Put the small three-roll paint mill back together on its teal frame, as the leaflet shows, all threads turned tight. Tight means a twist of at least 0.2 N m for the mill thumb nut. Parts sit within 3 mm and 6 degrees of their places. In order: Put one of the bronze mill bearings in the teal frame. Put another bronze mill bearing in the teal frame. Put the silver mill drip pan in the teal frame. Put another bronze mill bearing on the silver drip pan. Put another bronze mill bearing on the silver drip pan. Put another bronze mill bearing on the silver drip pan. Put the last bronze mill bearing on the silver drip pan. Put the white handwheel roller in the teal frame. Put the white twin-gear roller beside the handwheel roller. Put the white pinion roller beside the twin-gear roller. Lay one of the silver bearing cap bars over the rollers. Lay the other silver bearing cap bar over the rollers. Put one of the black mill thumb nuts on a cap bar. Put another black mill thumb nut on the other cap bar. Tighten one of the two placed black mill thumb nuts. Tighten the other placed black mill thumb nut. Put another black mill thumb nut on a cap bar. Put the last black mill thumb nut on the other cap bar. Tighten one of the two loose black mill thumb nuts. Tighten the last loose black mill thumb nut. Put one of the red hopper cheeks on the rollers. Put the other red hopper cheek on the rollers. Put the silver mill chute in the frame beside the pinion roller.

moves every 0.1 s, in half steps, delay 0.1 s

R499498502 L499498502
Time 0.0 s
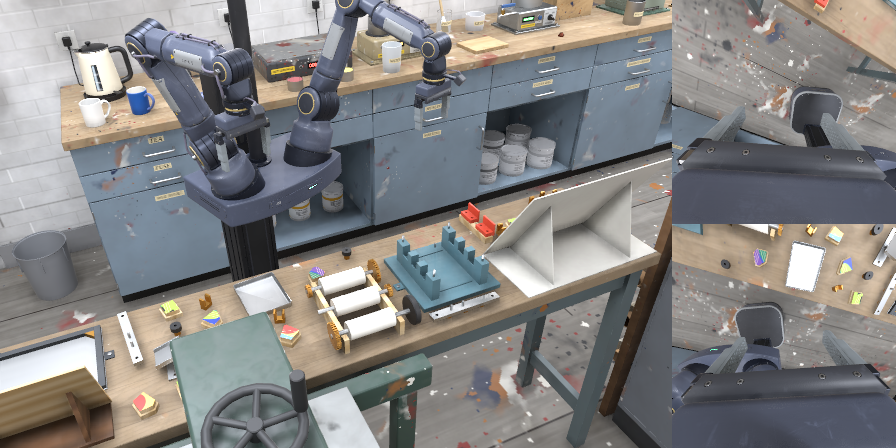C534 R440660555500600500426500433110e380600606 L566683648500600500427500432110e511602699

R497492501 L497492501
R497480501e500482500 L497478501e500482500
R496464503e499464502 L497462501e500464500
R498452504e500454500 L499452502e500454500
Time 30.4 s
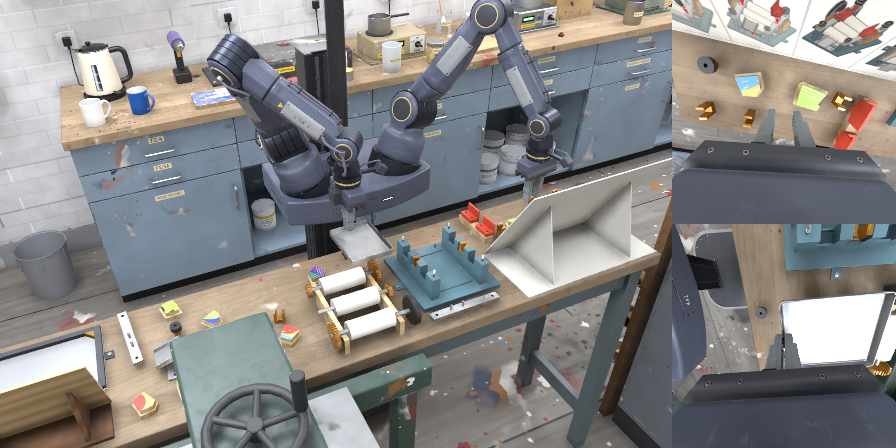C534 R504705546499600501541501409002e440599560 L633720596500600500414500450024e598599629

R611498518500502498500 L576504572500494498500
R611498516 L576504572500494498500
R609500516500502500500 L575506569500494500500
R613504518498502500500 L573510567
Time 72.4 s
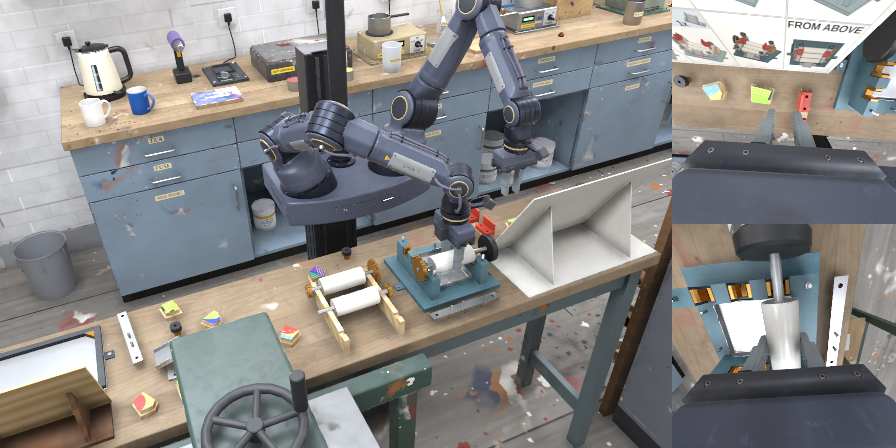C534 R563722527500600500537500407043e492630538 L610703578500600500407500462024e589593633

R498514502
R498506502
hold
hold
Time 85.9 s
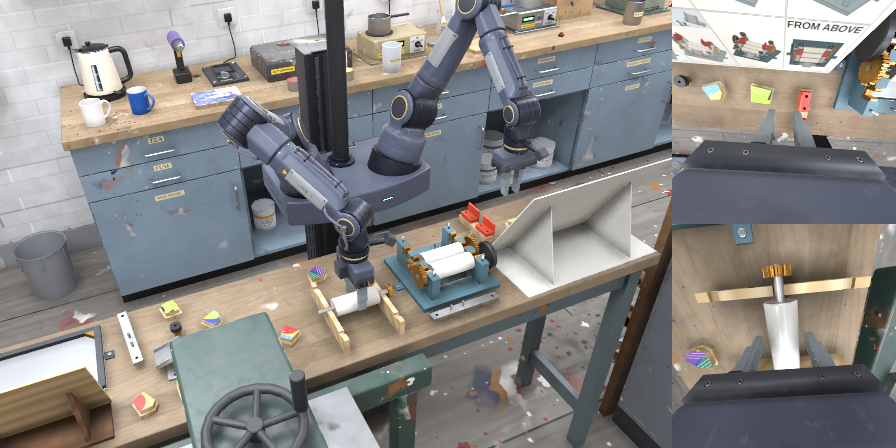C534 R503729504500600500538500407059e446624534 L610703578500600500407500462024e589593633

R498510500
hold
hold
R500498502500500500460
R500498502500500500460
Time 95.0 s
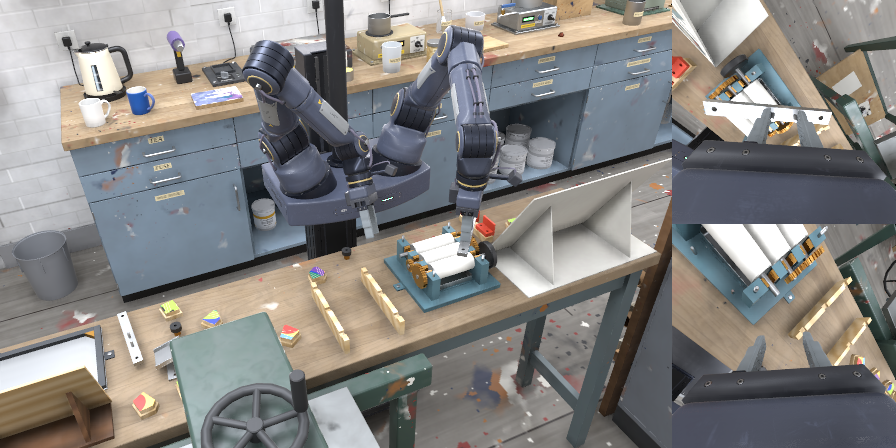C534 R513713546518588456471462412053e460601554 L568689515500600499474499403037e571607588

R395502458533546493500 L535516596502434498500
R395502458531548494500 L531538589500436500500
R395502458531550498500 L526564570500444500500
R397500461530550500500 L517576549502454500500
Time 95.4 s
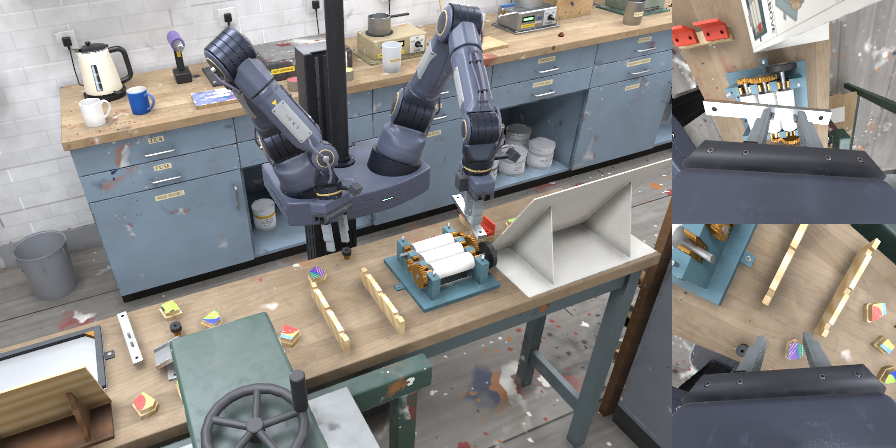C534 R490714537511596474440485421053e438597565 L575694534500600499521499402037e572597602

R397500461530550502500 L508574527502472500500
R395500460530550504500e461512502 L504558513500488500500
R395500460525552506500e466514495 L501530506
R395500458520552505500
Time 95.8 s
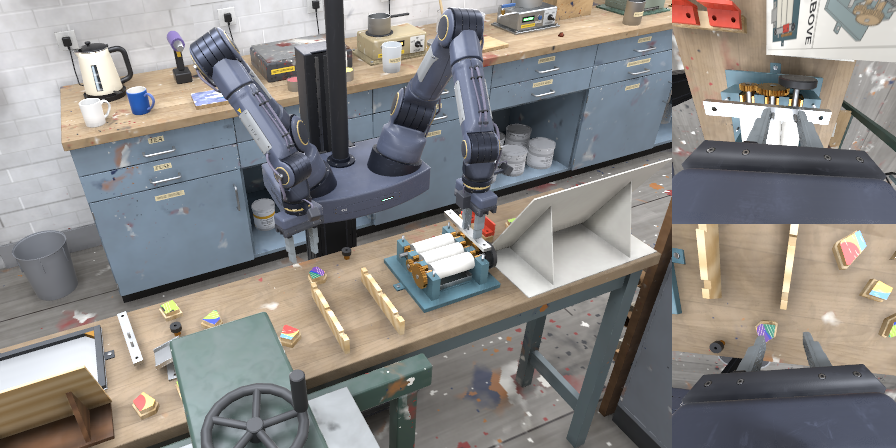C534 R469714528503600493416499446053e429597569 L577708539500600500538500408037e572599600

R395500458512552504500 L500496502
R397498455506552503500
R401498455502550502500
R400498453500550502500 L500498502502500500500
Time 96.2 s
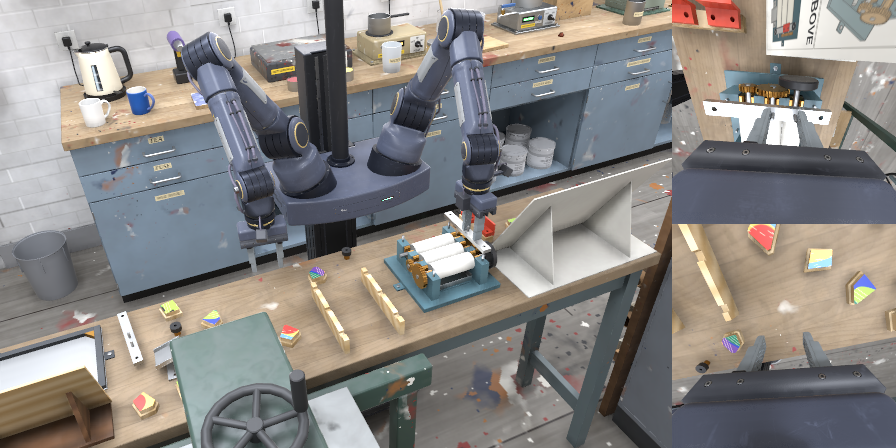C534 R447714518500600500402500481053e424599569 L577708539500600500538500407037e572599599

R398498453498550502500
R396498452498552502500
R397500455500552500500
R398498453500552500500e473530480
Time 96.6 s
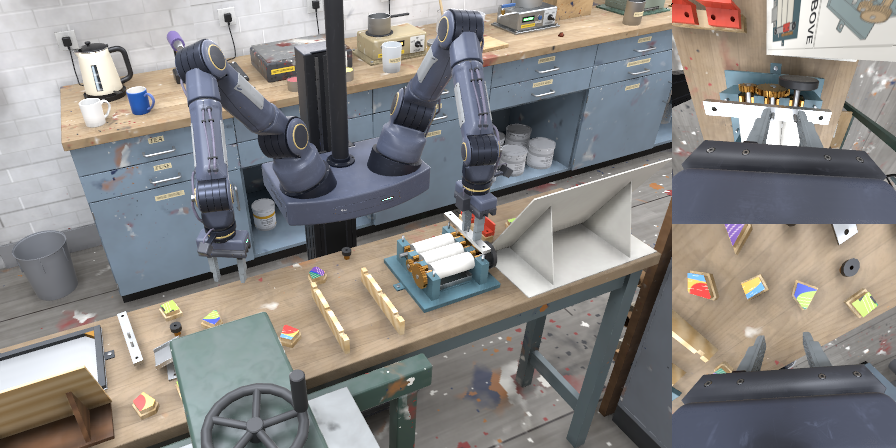C534 R426714508500600500402500518053e420602567 L577709539500600500538500407037e572599599

R398498453500552502500e471534476
R398498453500552502500
R401498455498550502500
R399500455498550500500
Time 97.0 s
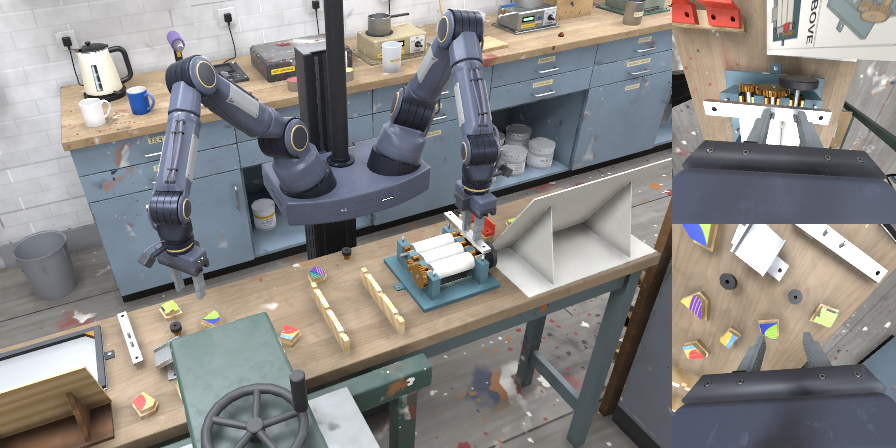C534 R404714498500600501415499553053e415609562 L577709539500600500538500407037e572599599

R400500453500550500500
R398504453500550502500
R405516456500546502500 L502496502
R413528461498540502500
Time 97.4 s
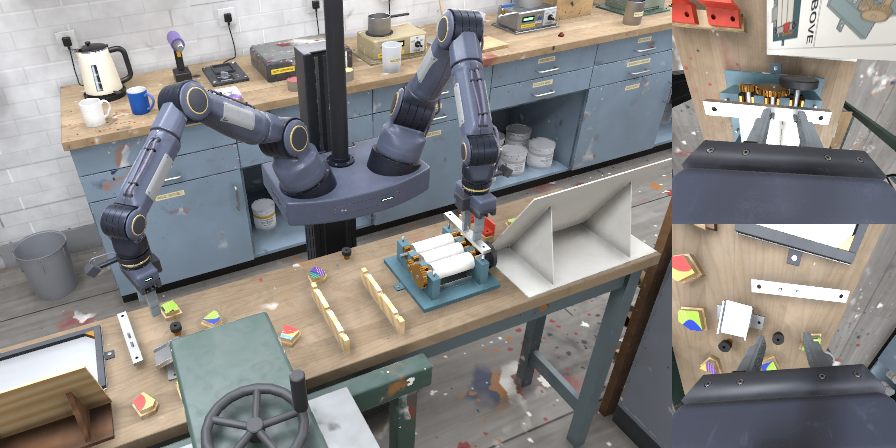C534 R383715488500600501440499580053e410620555 L577709539500600500538500407037e572599599

R439540473498524502500
R464544485498510502500
R486530496
hold
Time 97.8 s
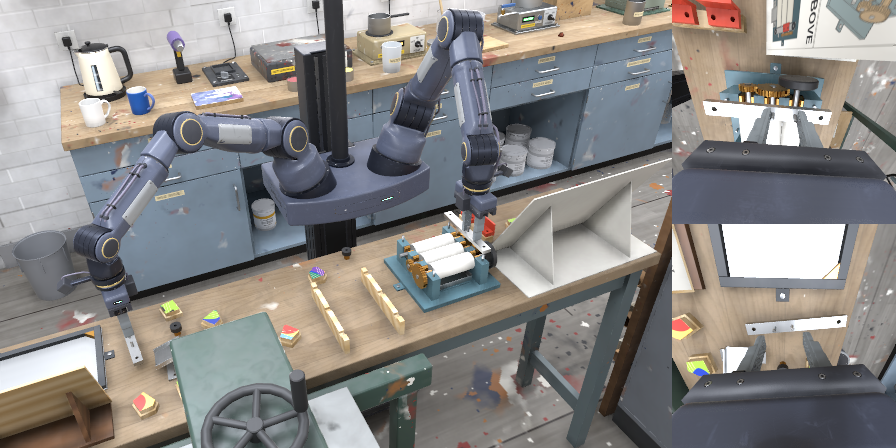C534 R372724482500600500453500588053e406634547 L577708539500600500538500407037e572599599

hold
hold
R502498500500500500500
hold
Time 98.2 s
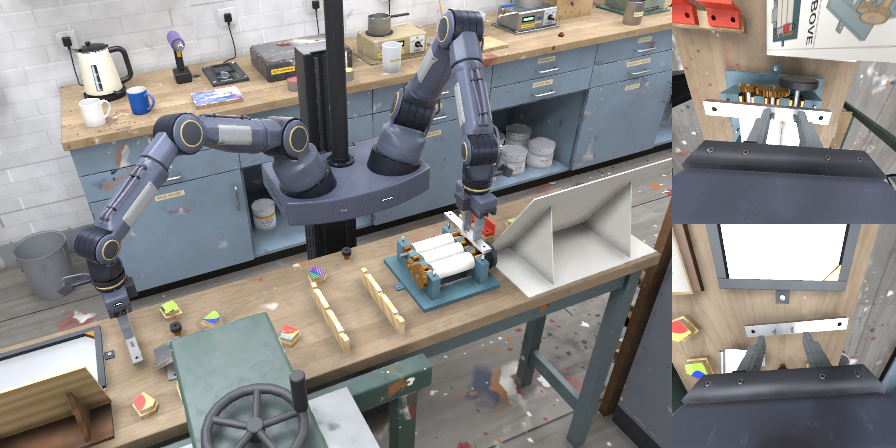C534 R372724483499600500452500588053e406635547 L577708539500600500538500407037e572599599

R502498502
L502498502
hold
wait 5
R500514502 L501506504500498502500
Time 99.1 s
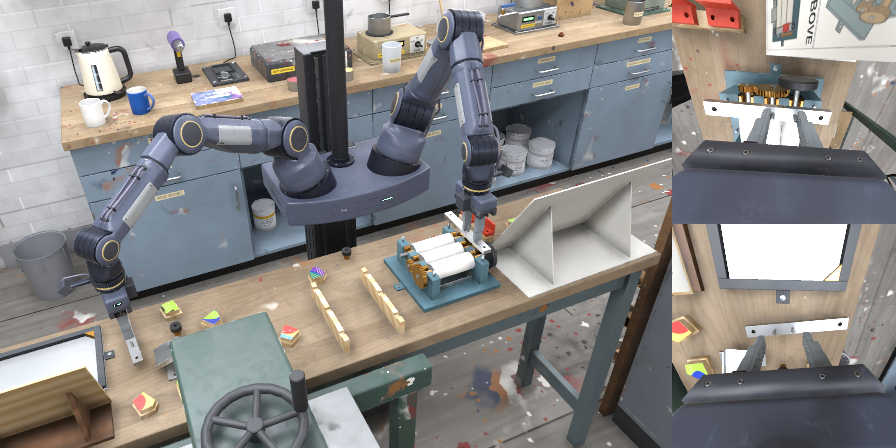C534 R372724482499600500452500588053e406635547 L577709539500600500538500407037e572599598

R499530504 L499516504
R499538504 L499522504500498502500
R502536502 L500522502
R502530502 L501522504
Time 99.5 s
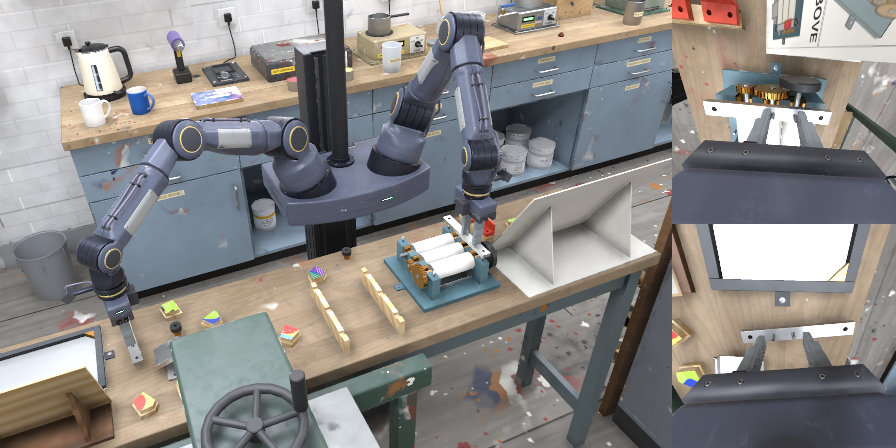C534 R371730482500600500452500588053e405638546 L577712539499600500539500408037e573600597

R500520502 L501520504
R499508504 L502514502
L502510502
hold
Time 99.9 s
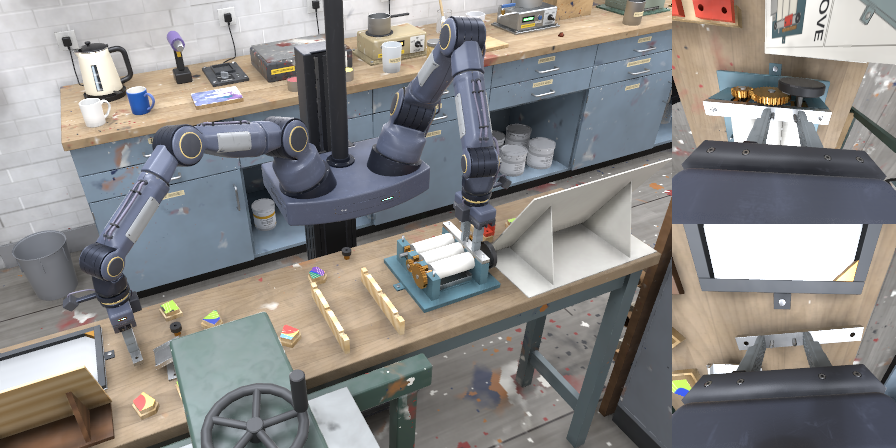C534 R371734483500600500452500588053e405641545 L577717539499600500539500408037e573602594

R502498502
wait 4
R502496502
R503496505
hold
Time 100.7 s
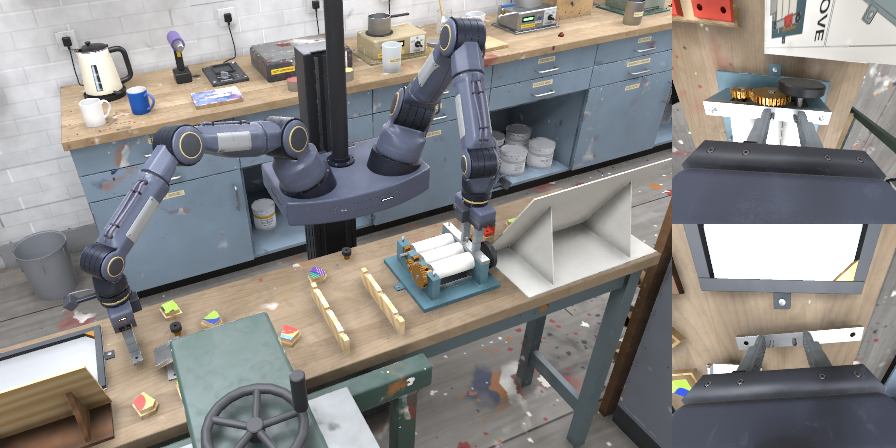C534 R372734482499600500452500588053e405641545 L577717539499600500539500408037e573603594

hold
hold
R502496502500500500460 L500500502500500500511
R502496502500500500460
R502498502500500500460
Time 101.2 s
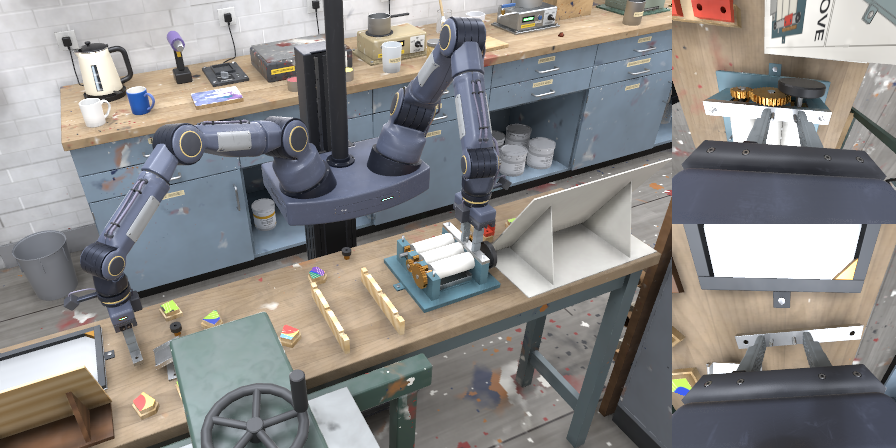C534 R372734483499600500452500588053e405640545 L577717539499600500539500408037e573603594

hold
hold
R502496502500500500460
hold
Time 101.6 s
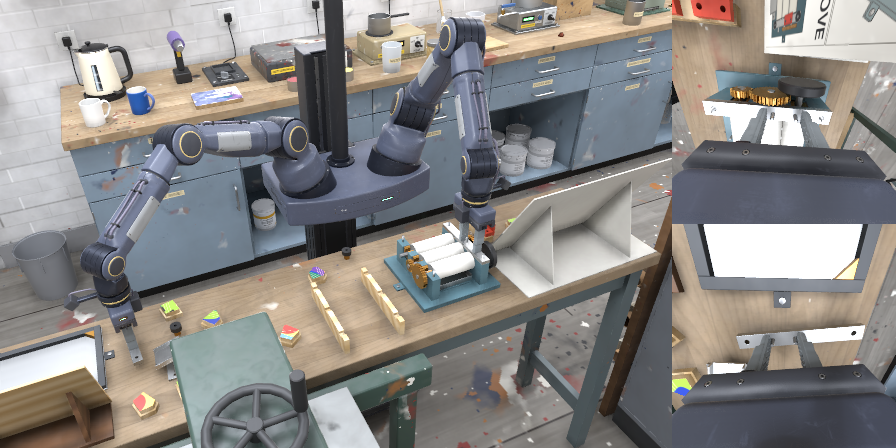C534 R372734483500600500452500588037e405641545 L577717539499600500539500408048e573603594

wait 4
L501500504
hold
hold
hold
R502468502e497490508 L499474506500500500490
R502438502 L500456516500504500500
R507406507 L509466548500516500500
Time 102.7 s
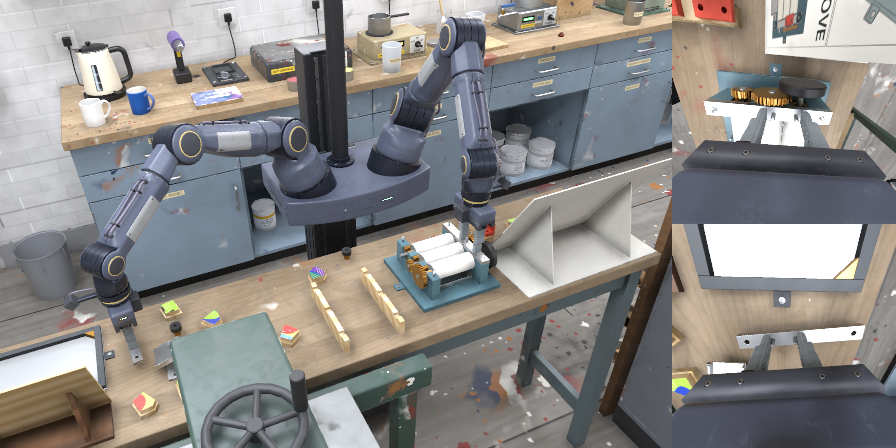C534 R372733483500600500452500588037e405640546 L577716539499600500539500408048e573602595

R523394509 L528492575500528500500
R543394512500502500500 L555504579500536500500
R562408517 L579504568500542500500
R584432522500502500500 L594502560500546500500e558500549
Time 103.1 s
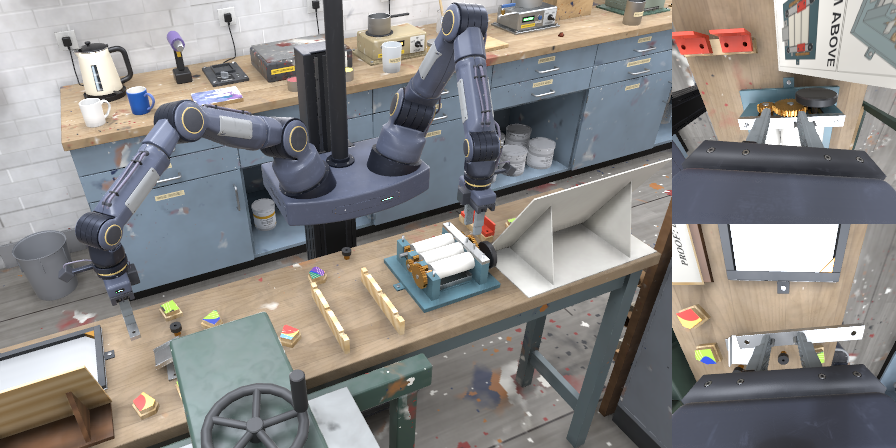C534 R376713484500600500453500588037e408627551 L582712551499600500523500403038e577597606

R599454527 L597500559500546500500
R607476530500502500500 L597498557500546500500
R609490530 L595498556500546500500
R607496530502502500500 L593498554500546500500
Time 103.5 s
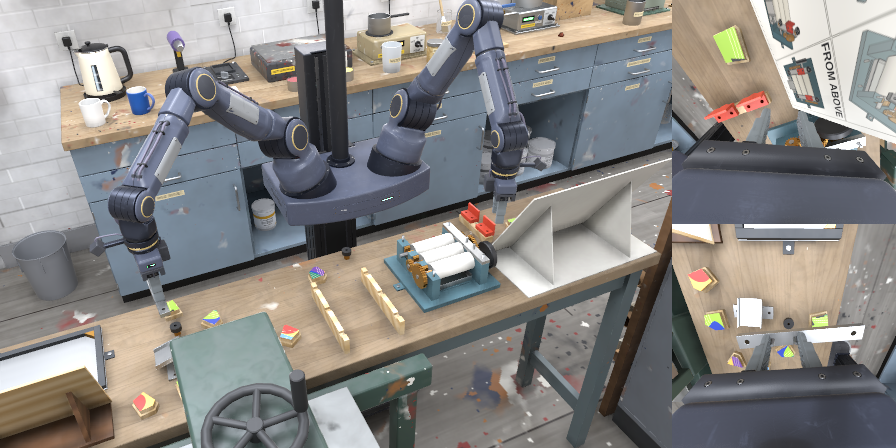C534 R396703489499600500454500589037e416612558 L602712563499600500490500401038e588597616

R611496530 L597500555500546500500
R609494530500502500500 L597500555500546498500
R609496528e524478516 L595500554500544498500
R611496530500502500500e523482511 L597498555500546500500
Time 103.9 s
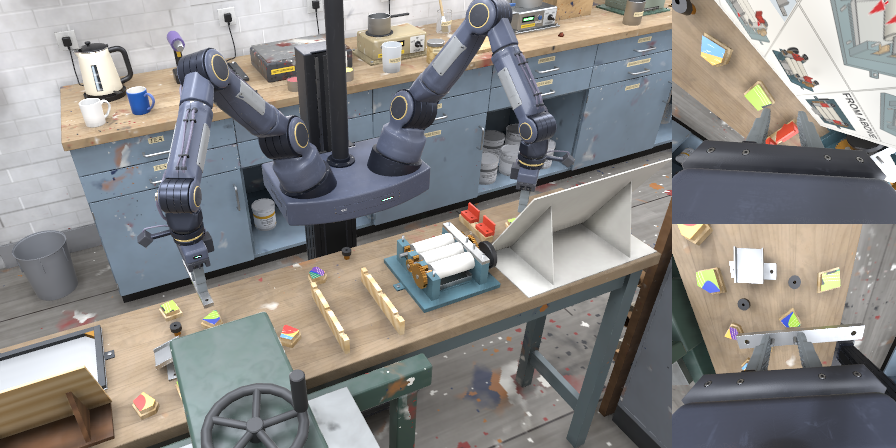C534 R418703494499600500455500590037e423604562 L621712574499600500458500409038e595599623

R609496530 L595500552500546500500
R611496530500502500500 L595500554500546500500
R607496528 L591500554500546500500
R607496530502502498500 L593504554498546498500
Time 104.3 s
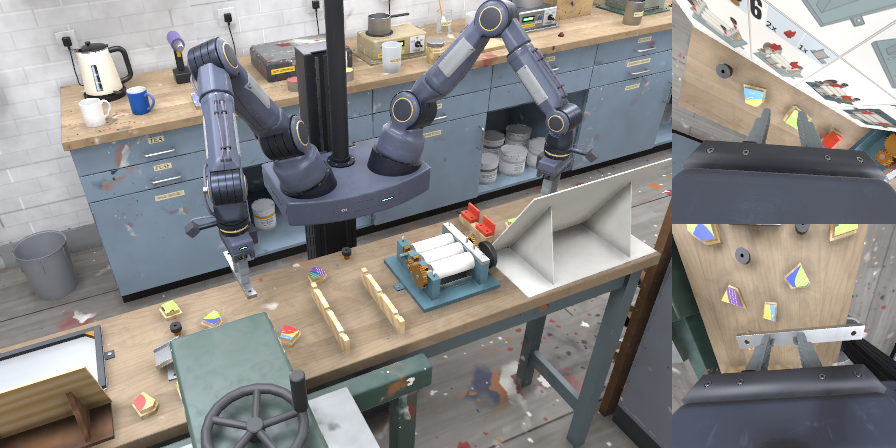C534 R441703500499600500457500590037e428600564 L641712585499600500431500428038e602602629

R607496530 L593514552498544498500
R609498530500502500500 L586534549500540500500
R611498528500502500500 L573550541500536500500
R611498528 L546558529500522498500
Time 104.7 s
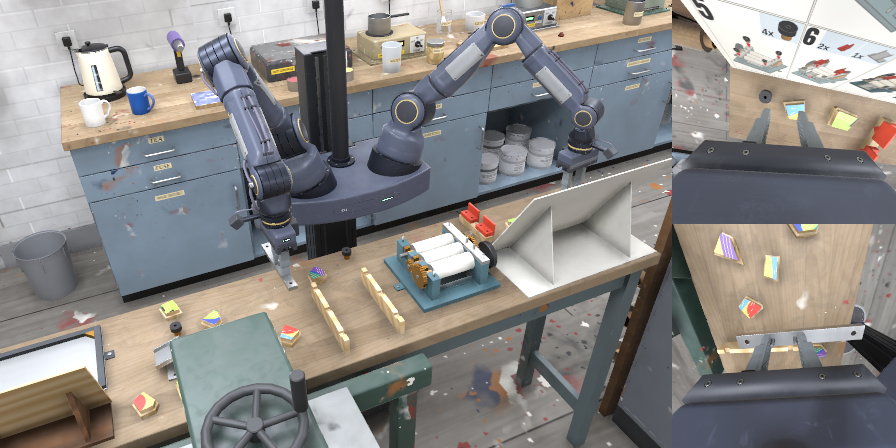C534 R464703506499600500458500591037e435599563 L660716596499600500412499452038e610609632

R607496530500502498500e536506475 L522552515500510498500
R605496529e538508473 L505530505
R605496527500502500500 L500510502
R605498527
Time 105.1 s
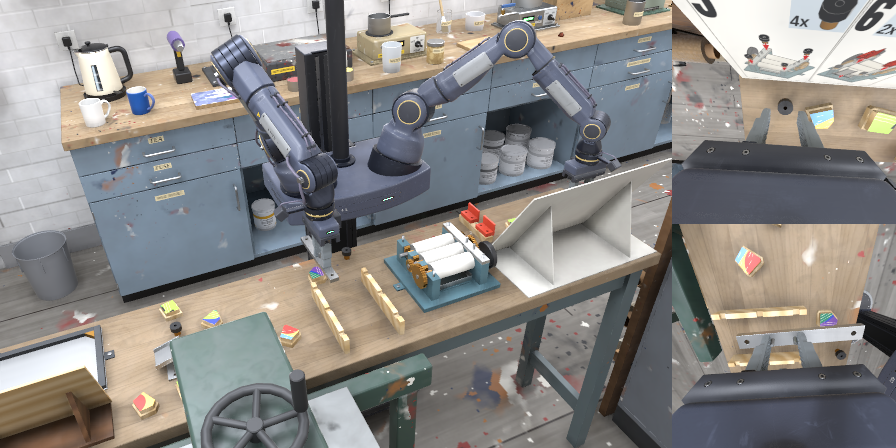C534 R487703512499600500459500591037e443599558 L667726599499600500407499462038e617616631

R607498530500502500500
R605498529
R607496528500502498500
R605496527
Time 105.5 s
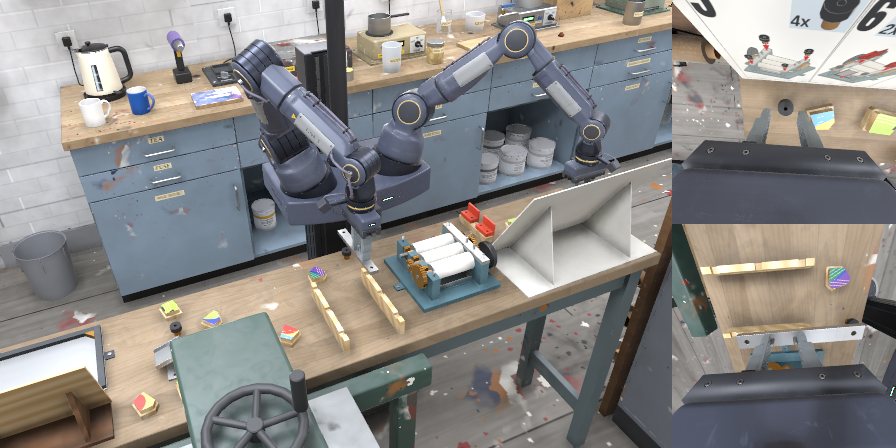C534 R510703517499600500461500592037e456601553 L667726599500600500408500462038e617616631

R607498530e572524480
R607504530500502500500e576528481
R601510527
R576518521
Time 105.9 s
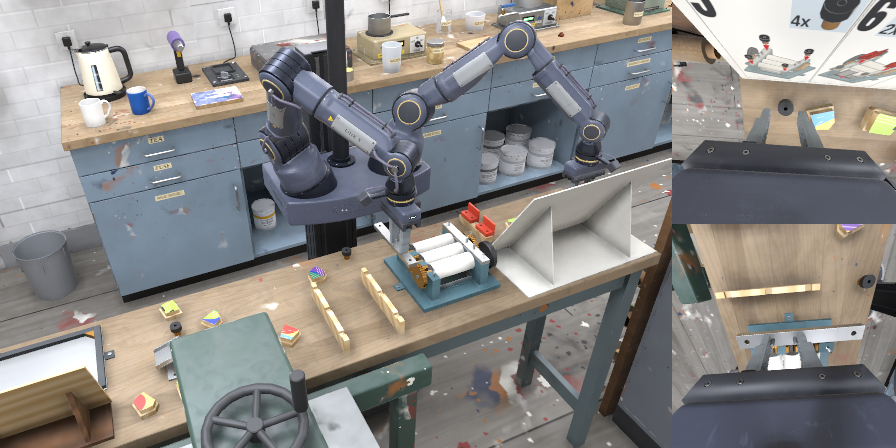C534 R533704523499600500462499592037e471605550 L667726599500600500408500462038e617616631

R550524515
R521516507
hold
hold
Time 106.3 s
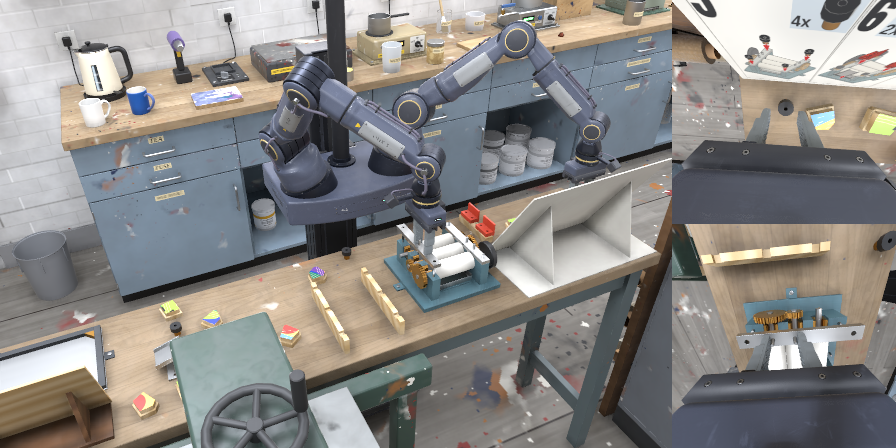C534 R545708526499600500462500593037e481610549 L667726599500600500408500462038e617616631

hold
hold
hold
R494498499 L496496499
hold
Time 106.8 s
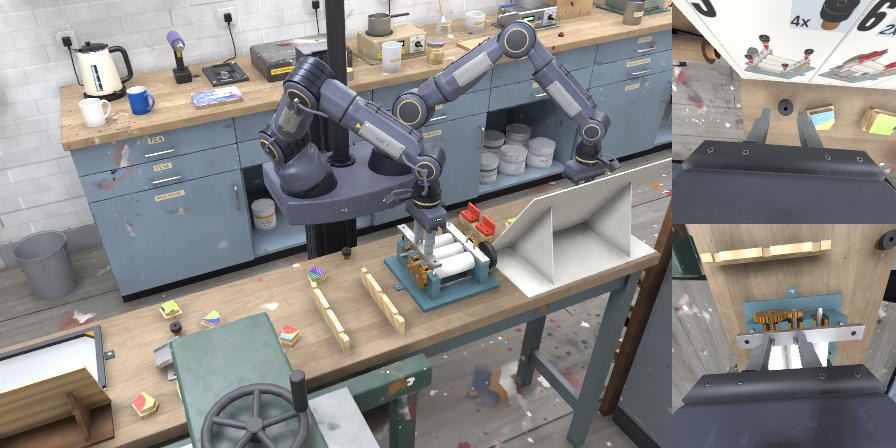C534 R545708526499600500462500593037e481610549 L667726599500600500408500462038e617616631

hold
L496498501
hold
L498498502
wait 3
R498506502502500500500 L498512502
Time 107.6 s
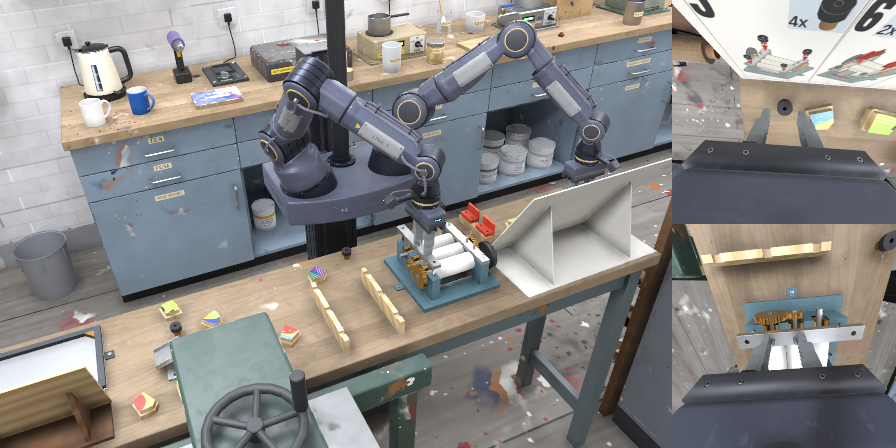C534 R545709526499600500462500593037e481610548 L667726599500600500408500462038e617616631

R498516502502500498500 L498528502
R498522502 L498538502
R498522502 L496536501
R498522502 L496528501
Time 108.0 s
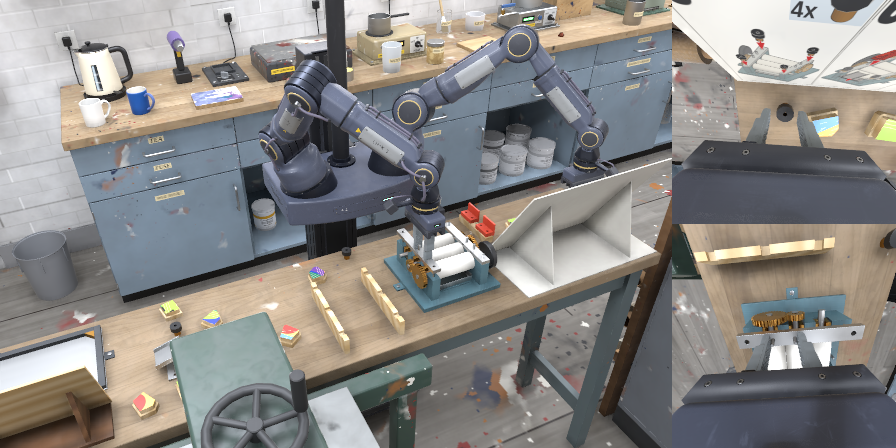C534 R545712526500600501462499593037e482611547 L667732599500600500408500462038e619619630

R498520502 L498520502
R498514500 L498508502
R498508502 L498502502
R498502502
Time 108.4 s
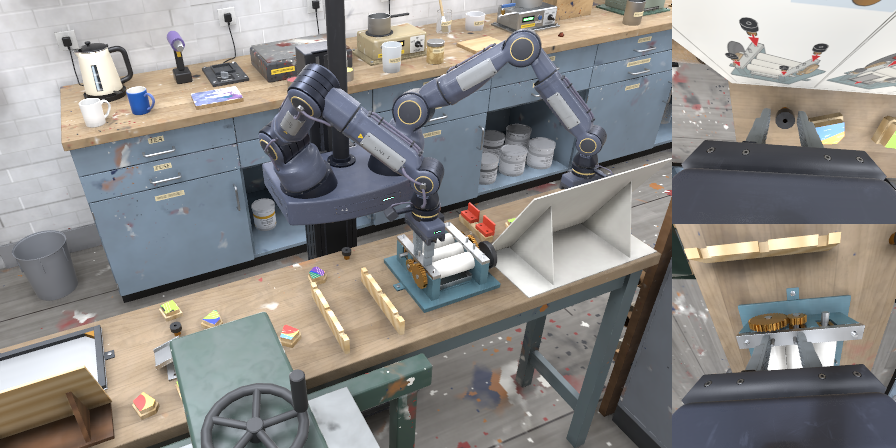C534 R545717526500600501462499593037e483613546 L667736599500600500408500462038e620622629

hold
R498498502
hold
R498500502500500500511 L498498500500500500462
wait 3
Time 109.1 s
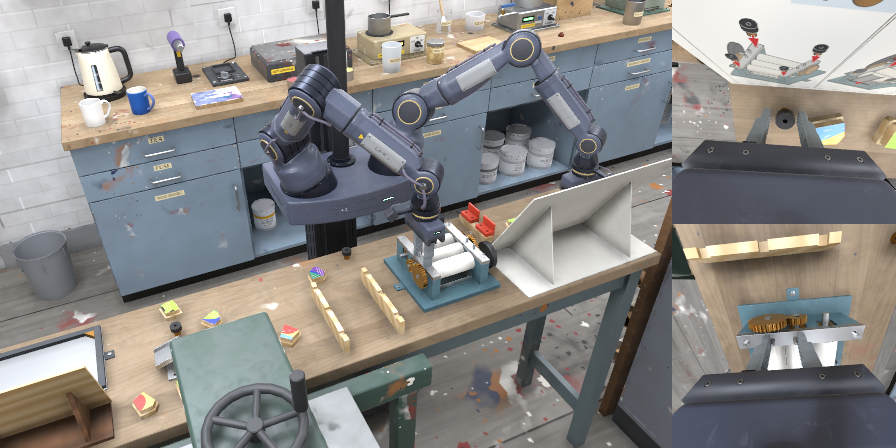C534 R545717526500600500462500593037e484613546 L667736599500600500408500462038e621622629

hold
hold
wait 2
R490476499500500500490 L496470501500498500500
R477458493500496500500 L494440501500494500500
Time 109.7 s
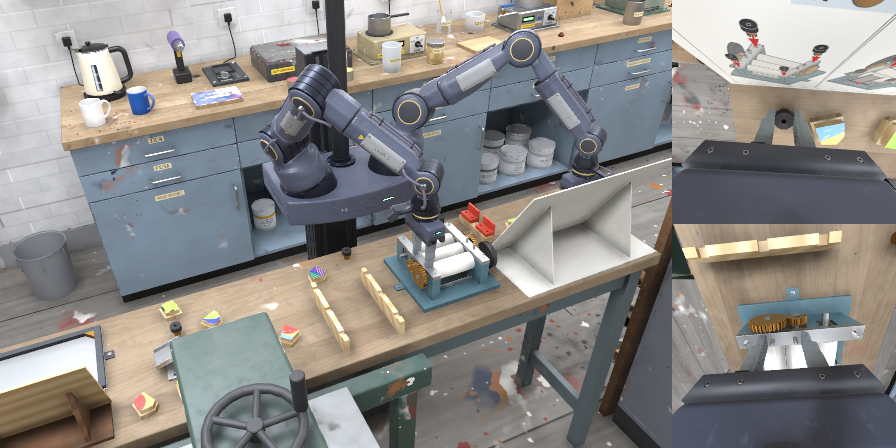C534 R545717526500600501462499593048e484613546 L667736599500600500408500462024e621622629

R445462478500482500500e446484496 L488410498498478498500
R414484465500466500500e427492485 L477400495500460500500
R401496459500454500500 L460400486500450500500
R397500457500446500500 L442410479500442500500
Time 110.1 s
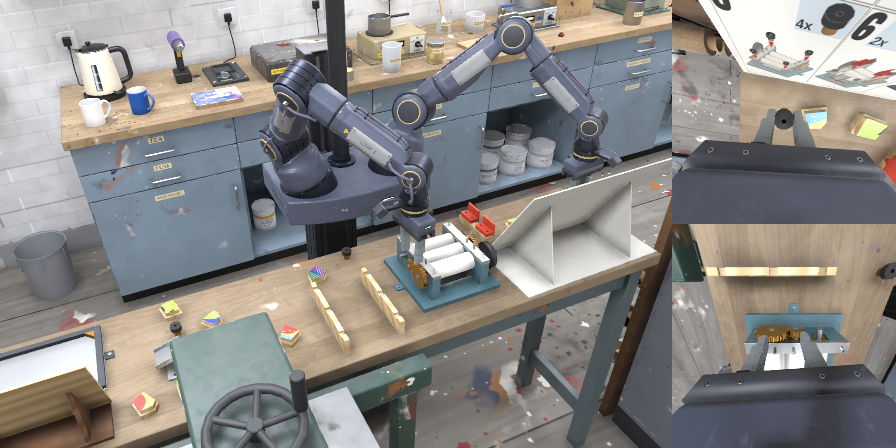C534 R535711522500600501451499587039e474610546 L665721599500600500414500448024e613612631

R397504457500444500500 L423434475500440500500
R399504457500444500500 L408458468500442502500
R399504457500444500500 L398474463500440502500
R399504459500444500500e428510496 L396486465500440500500
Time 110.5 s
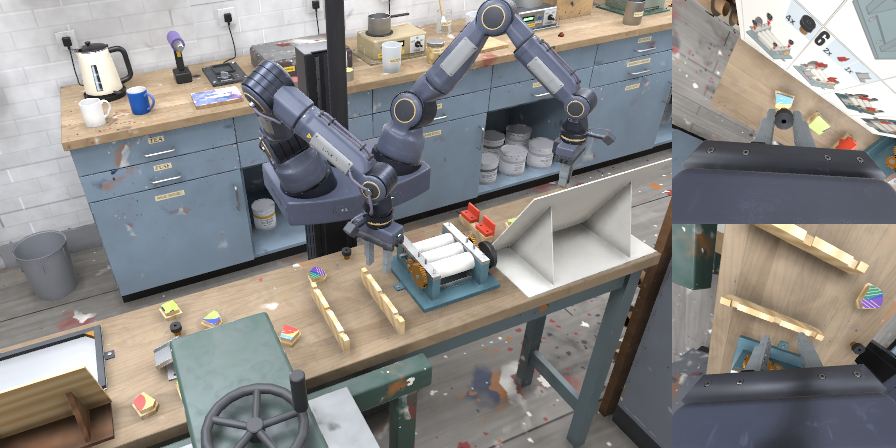C534 R514712512500600500421500561038e457609544 L650706593500600500443500418024e601600632

R399504457500444500500e428514498 L394494464500440500500
R399504457500444500500 L396496463500442500500
R399504457500444500500 L396496463500440502500
R397506457500444500500 L394494462500438502500
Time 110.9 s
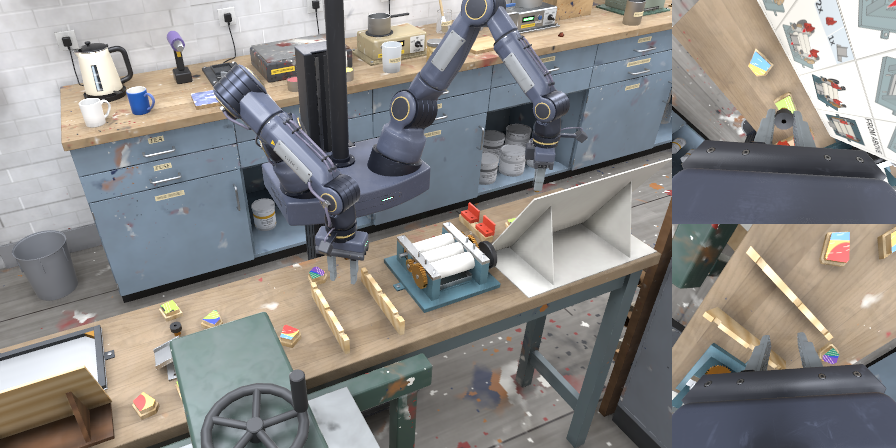C534 R494713503500600500403500526038e443611545 L629705585501600500482500402024e592595632

R399506457500444500500 L394494462500438500500e477490495
R399504457498442502500 L394494462500440500500e479492491
R401504459498442502500 L396496465498440500500
R399504457500442500500 L396496463498438502500
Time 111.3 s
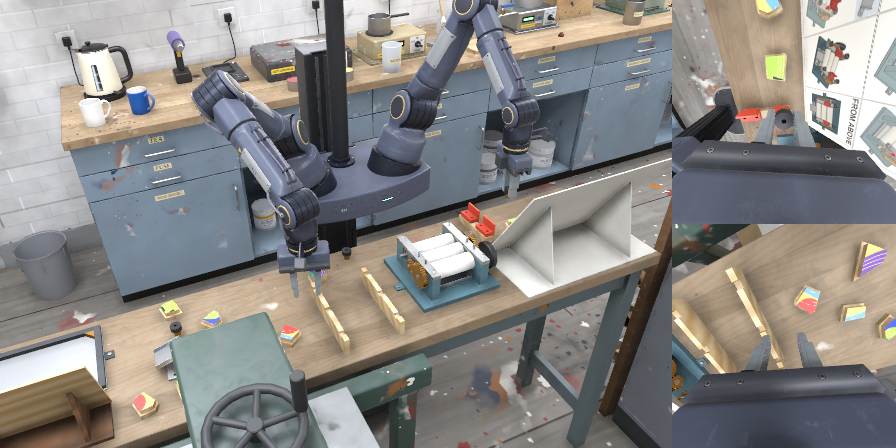C534 R472714494500600500401500485038e431614546 L607704577501600500525500403024e586592631

R399504457500444500500e449532501 L396496463500438502500
R399504457500444500500 L396496463500440502500
R401504459500444500500 L398498465500446500500
R401504459498442500500 L402502467500454500500
